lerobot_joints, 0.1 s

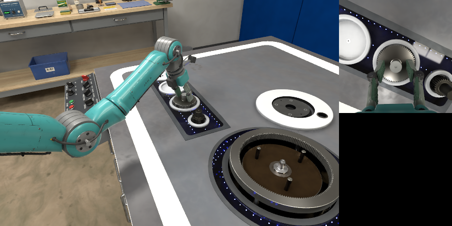R joints 18 48 65 0 -94 0, 1080 -250 45, 32 -10 -94, -31 -95 0, 50. Camera 322 -559 538, 73 37 -58, 42 -91 -5
{"j1.pos": 17.8, "j2.pos": 48.4, "j3.pos": 65.3, "j4.pos": 0.1, "j5.pos": -93.7, "j6.pos": 0.3, "grip.pos": 52}

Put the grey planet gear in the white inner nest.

{"j1.pos": 17.8, "j2.pos": 48.5, "j3.pos": 65.7, "j4.pos": 0.1, "j5.pos": -94.2, "j6.pos": 0.3, "grip.pos": 52}
